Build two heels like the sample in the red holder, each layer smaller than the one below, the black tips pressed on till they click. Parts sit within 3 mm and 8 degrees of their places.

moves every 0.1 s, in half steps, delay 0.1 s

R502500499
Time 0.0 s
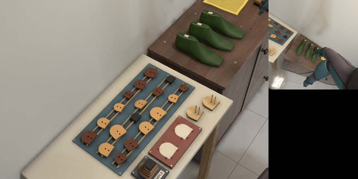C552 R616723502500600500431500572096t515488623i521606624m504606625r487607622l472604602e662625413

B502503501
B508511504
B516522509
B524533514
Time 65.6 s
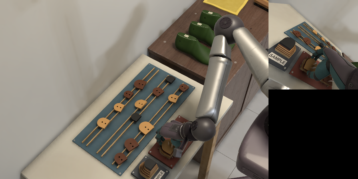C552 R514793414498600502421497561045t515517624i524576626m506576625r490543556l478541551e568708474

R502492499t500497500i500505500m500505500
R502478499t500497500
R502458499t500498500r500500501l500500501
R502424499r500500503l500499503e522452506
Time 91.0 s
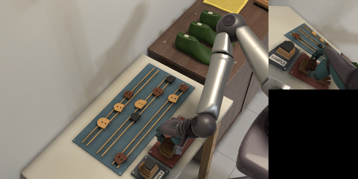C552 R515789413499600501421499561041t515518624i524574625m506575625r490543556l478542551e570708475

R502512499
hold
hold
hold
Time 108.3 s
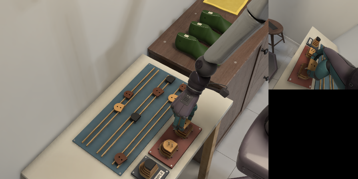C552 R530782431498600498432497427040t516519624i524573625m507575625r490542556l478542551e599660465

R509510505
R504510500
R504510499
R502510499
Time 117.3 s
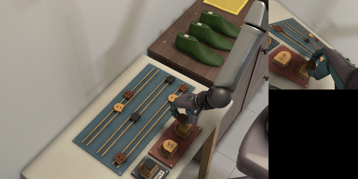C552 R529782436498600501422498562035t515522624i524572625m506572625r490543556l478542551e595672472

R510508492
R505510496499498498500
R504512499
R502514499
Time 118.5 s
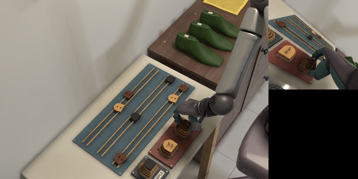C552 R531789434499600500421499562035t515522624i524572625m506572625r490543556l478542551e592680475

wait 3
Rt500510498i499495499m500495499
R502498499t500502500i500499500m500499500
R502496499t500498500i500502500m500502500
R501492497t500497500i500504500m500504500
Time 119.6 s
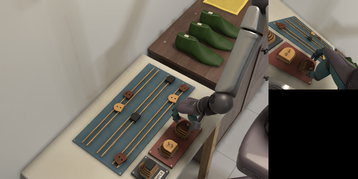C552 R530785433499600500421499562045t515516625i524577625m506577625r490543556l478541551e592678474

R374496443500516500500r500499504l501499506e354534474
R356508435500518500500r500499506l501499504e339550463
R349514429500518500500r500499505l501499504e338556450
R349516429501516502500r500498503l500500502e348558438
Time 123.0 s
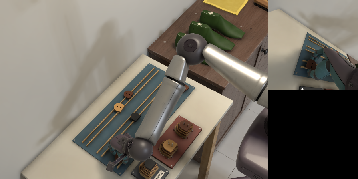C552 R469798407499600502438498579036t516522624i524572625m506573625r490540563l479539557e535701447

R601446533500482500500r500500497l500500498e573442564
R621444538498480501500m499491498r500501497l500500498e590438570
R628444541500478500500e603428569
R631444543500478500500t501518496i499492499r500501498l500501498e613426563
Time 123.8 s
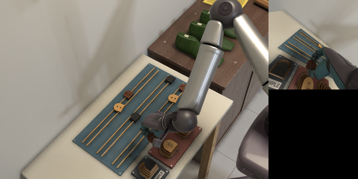C552 R502781418498600501424498564035t515521624i524571626m506572625r490541557l478541552e562681465

R527512509
R512510504r500501499
hold
hold
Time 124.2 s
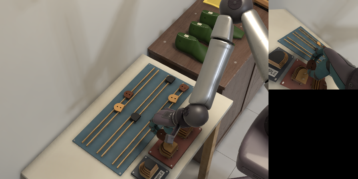C552 R509781420499600501422498562035t515521624i524571625m506572625r490542556l478542551e568679467

hold
R514498486500498500500
R526500474
R535500464498496501500
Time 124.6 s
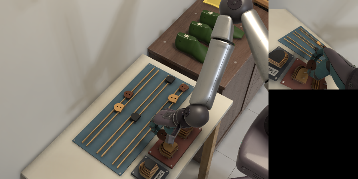C552 R510782419499600501421498562035t515521624i524571625m506572625r490543556l478542551e568679467

R537502464e487512499
R528504474
R517506484
R510508492
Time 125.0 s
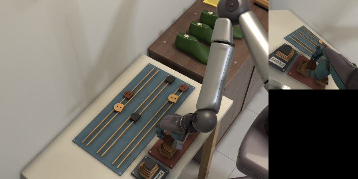C552 R515782414498600500420498561035t515521624i524571625m506572625r490543556l478542551e566681467

R505510496
R504512499
R503512501
R503518501
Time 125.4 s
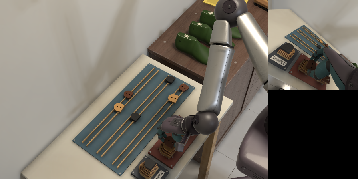C552 R515784413499600500420499561035t515521624i524571625m506572625r490543556l478542551e564682467

R502522499
R502524499
R502520499
R502512499
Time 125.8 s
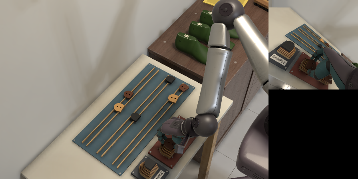C552 R515788413499600500420499561035t515521624i524571625m506572625r490543556l478542551e563685467

hold
hold
hold
hold
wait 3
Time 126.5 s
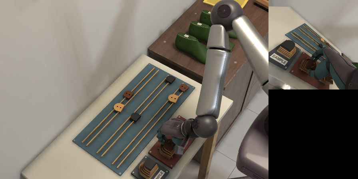C552 R515789413498600500420499561035t515521624i524571625m506572625r490543556l478542551e562686467

hold
hold
hold
hold
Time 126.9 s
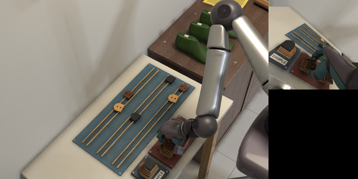C552 R515789413498600500420499561035t515521624i524571625m506572625r490543556l478542551e562686467

hold
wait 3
Rt500515497i499493498m501493498
R503498501t500506499i499497499m500497499
R503496501t500499500i500501500m500501500
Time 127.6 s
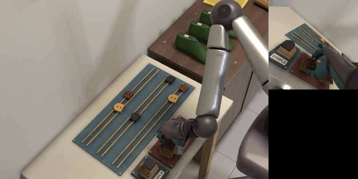C552 R515789413498600500420499561035t515521624i524571625m506572625r490543556l478542551e562686467

R502492499t500497500i500503500m499503500
R502476499t500497500i500503500m500503500e513484501
R501454502m500502500e525464499
R490426513500498500500t500499500i500502500r500499502l500499502e551434499
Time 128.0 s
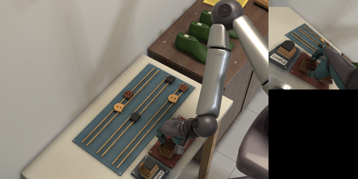C552 R515788413499600500420499561041t515518624i524574625m506574625r490543556l478542551e562685467

R476410527500496500500r500499504l501497503e569418496
R446436558500494500500r500497505l501498505e568440503
R418478586500490500500r500499506l500499503e555478513
R397516610500488500500l500500502e531514518
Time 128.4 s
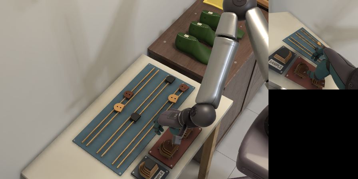C552 R512776417499600500419499559043t515517624i524576625m506575625r490541560l479539554e571675467

R387532620501488502500m501501500r500501503l500500502e514528520
R385538623501488502500r500500502e500536517
R385538623501486502500t500501500r500500502l501500502e488540513
R385540623501486502500e476544510
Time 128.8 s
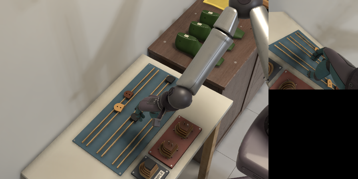C552 R494779435499600500416499554044t515517624i524576625m506576625r490541564l478539557e575677469

R387538622501486502500l500500502e465546505
R392538618501488502500l500500501e460548501
R400536606501488502500e454552497
R426538579
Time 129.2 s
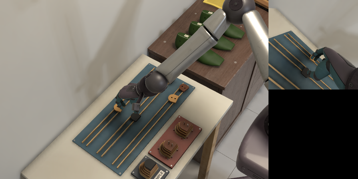C552 R476786454499600500412499548043t515518624i524576625m507576625r490541566l478539559e570684470

R453540551
R479532523
R493520509503498501500
hold
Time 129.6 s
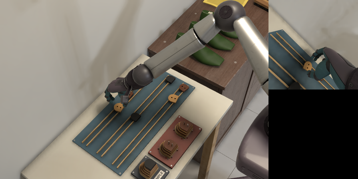C552 R466792465499600500410499544043t515518624i524576625m507576625r490541566l479539559e565691470

hold
hold
R502516499
R503530497
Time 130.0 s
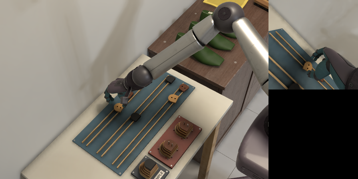C552 R465793465499600501410498544043t515518624i524576625m507576625r490541566l479539559e564692470

R503540497
R501538497
R502524499
hold
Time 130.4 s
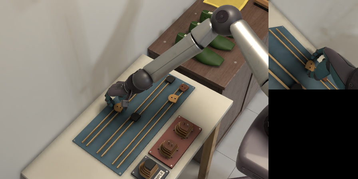C552 R466798465499600501410498544043t515518624i524576625m507576625r490541566l479539559e563695470

hold
hold
Rt500505500i500496500m500495500
R504498499
Rt500505500i500496500m500495500
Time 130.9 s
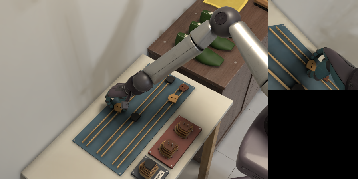C552 R466800465499600501410498544041t515519624i524575625m507575625r490541566l479539559e563696470

Rt500501500i500496500m499500500
R502494499t500499500i500496500
R502490499t500503499i499500500m500498499
R506478493t501511498i499498500m500495499r500500498l500500499
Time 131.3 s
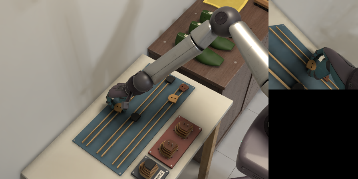C552 R466800465499600501410498544036t515521625i524571625m506573625r490541566l479539559e563696470

R514468486t501512498m500495499r500500497l501500497e514480503
R536462462500504500500t501511498i500495499m500494499r500500497e526474507
R563464436500510500500t500511498i500494498m500493498r500500497l501501497e533468508
R586464412500512500500t500512498i500493499m500492498r500500497e538466509
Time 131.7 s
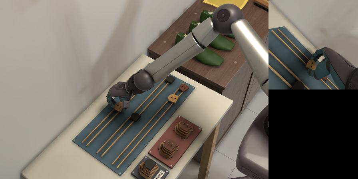C552 R467796463499600501410498544033t515523624i523572626m506572625r490540563l479539557e565693471

R599466398500514500500t501513497i499493499r500500497l500500498e538468509
R606466393500514500500t501515497m500492498r500500497l500500498e532470505
R609468390500516500500t501517496i499492498m500491497l500500498e522472500
R608466388500516500500r500501497l500501498e511474496
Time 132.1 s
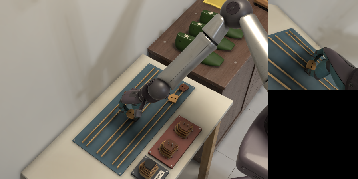C552 R482790448498600501414498551033t515523624i524571625m506571625r490540560l479540554e571688472

R606468389500514500500l500501498e499478492
R600468395499514498500e493480492
R592472405499512498500r499501499l500501499e483486490
R576478425499510498500e480492488
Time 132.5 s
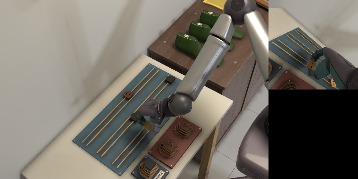C552 R498785430498600501418497558032t515523624i524570625m506571625r490541557l478541552e572684471

R555484444499508498500e481496490
R534490467r500501499
hold
hold
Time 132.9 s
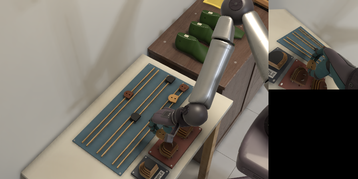C552 R508782420498600501421498562032t515523624i524570625m506571625r490542556l478542551e569683470

hold
hold
R514498486
R526500474
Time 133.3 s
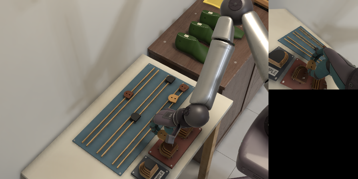C552 R509782419499600501421498562032t515523624i524570625m506571625r490543556l478542551e569683469

R537500464502498499500
R539502463
R529504471
R517508484e487516499
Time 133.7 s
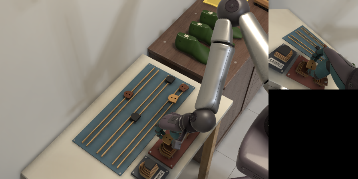C552 R514782414499600502421498561032t515523624i524570625m506571625r490543556l478542551e566683468

R509510494
R506510498
R504510499
R502512499
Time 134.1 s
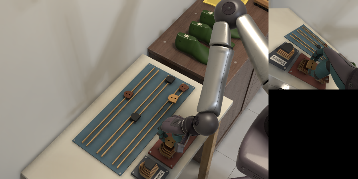C552 R516783413499600502421498561032t515523624i524570625m506571625r490543556l478542551e564686468

R502514499
R502516499
R502514499
R502512499t502517496
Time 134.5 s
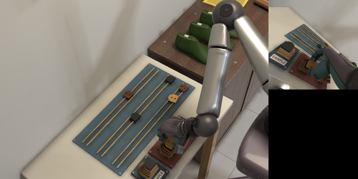C552 R516786413499600502421498561032t515523624i524570625m506571625r490543556l478542551e563687468

hold
R503504501
hold
hold
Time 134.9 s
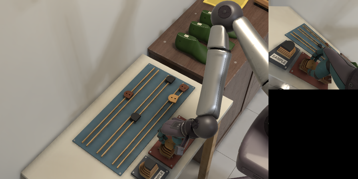C552 R516787413499600502421498561032t515523624i524570625m506570625r490543556l478542551e562689468

R502500499
hold
hold
R502498499t501515496i499494498m500493498
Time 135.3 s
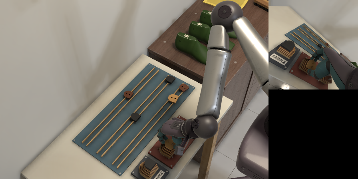C552 R516787413499600502421498561032t516523624i524570625m506570625r490543556l478542551e562689468

R502496499t501506499i500497499m500497499
Rt500499500i500501500m500501500
R502494499t500497500i500503500m500503500
Rt500496500i500505500m500505500
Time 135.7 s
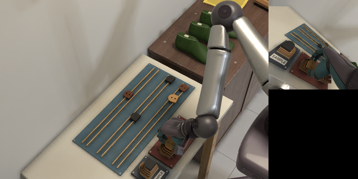C552 R516787413499600502421498561035t515521625i524571625m506572625r490543556l478542551e562688468

R503492501
R503480501m500502500r500499502l500499502
R504466509r500499504l500499503
R506468543501496502500r500497505l501497504e566462519
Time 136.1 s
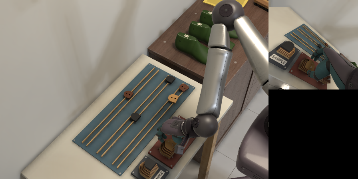C552 R516786413499600502421498561043t515518624i524576625m506576625r490542556l478541551e563687468

R512480584500492500500i499500500r500499506l501499505e612458533
R517498623498488501500e647462539
R521510645498486501500r500501503l500500503e659462531
R521518655499486503500r500500502e654466520
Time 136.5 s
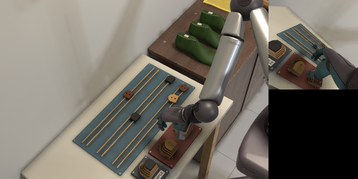C552 R517783426499600501418498558043t515518624i523576625m506576625r490540564l479540557e577681472

R522520659501484502500r500500502l500500502e637472508
R523522661500484500500e618476498
R522520659500484500500r500500501
R521520651500486500500
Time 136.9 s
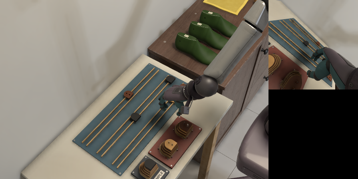C552 R520786451499600501414499550043t515518624i523576625m506576625r490541566l478539560e600676474

R519518634501488502500
R515526597501492502500
R510532558
R504526526500498500500
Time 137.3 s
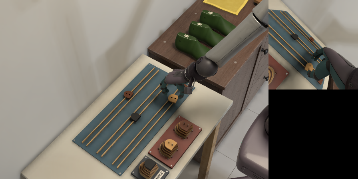C552 R523790472498600501411498545043t515518624i523576625m506576625r490540566l478539560e608673473

R502516510
hold
hold
hold
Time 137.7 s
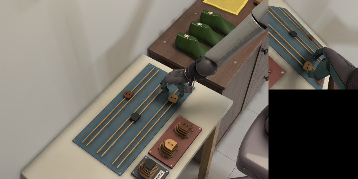C552 R523793474499600501410498544043t515518624i523576625m506576625r490540566l478539560e609676474

R501514497e509526512
R501530497500498500500e509544518
R501540497e508552520
R499536498e502546516
R501524497e502530510
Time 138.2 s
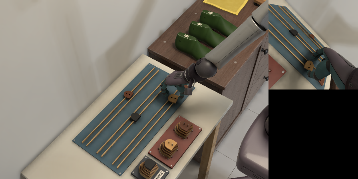C552 R523796474499600501410498544043t515518624i523576625m506576625r490540566l478539560e610681476

R501512497e502516506
Re501506502
hold
hold
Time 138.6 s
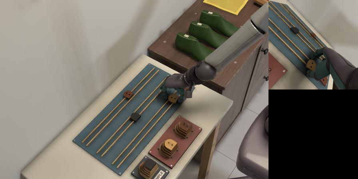C552 R523800474499600501410498544043t515518624i523576625m506576625r490540566l478539560e610685477

Rt500505500i500496500m500496500
R500498496
Rt499505500i500496500m500496500
Rt499504500i500496500m500496500
R501496497t500501500i500501500m500501500
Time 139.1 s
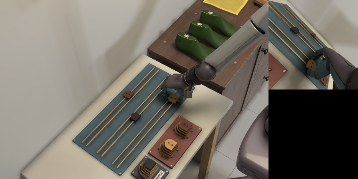C552 R523800474499600501410498544036t515522625i523572625m506572625r490540566l478539560e610685477

R501490497t501507499i500499500m500498500r500500499l501500499
R502480495t502514497i500495499m500495498r500500497l501500497
R502468484500502500500t502517495i499492498m500491497
R504456455500508500500t501515496i499492498r500500497l501500497
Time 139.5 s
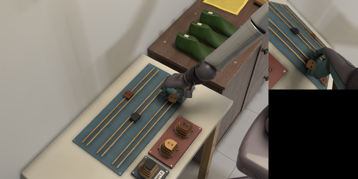C552 R523798474499600501410498544034t515524624i524572625m506572625r490540565l479539558e610684477

R506450422500514500500t501516496i499490498m500490497r500500497
R508446391500520500500l500500498
R510446373500524500500i499491499r500500497l500500498e475488497
R510448373500522500500t501517496l500500498
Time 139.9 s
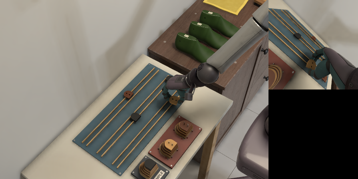C552 R523791464498600501413498549032t516524624i524571625m506571625r490540561l479539555e609678475

R512454383500520500500r500501497l500501498
R511464408500516500500
R508474432500512500500
R505484459m499492498r500501498l500501498
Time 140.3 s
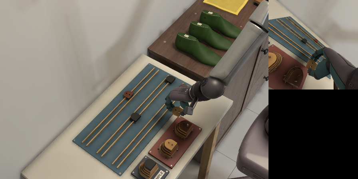C552 R525784445498600501419498559032t516524624i524571625m507571625r490541558l479540553e603677475

hold
hold
Rr499502499
hold
